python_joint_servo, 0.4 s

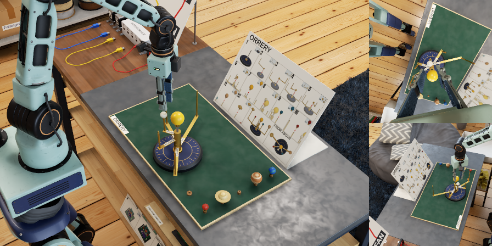R joints -24 12 -26 119 5 50 49, 426 -3 237, 2 -2 -100, 81 59 0, 34. Torso joints 410. Base. Camera -186 -1033 1242, 41 61 -68, 84 -55 1
arm.servo_j([-0.422, 0.205, -0.461, 2.073, 0.094, 0.869, 0.856])
arm.gripper.move(0.034)
torso.move(0.410)
base.move(0.000, 0.000, 0.000)

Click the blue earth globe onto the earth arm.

arm.servo_j([-0.206, 0.388, -0.436, 1.890, 0.196, 0.896, 0.447])
arm.gripper.move(0.037)
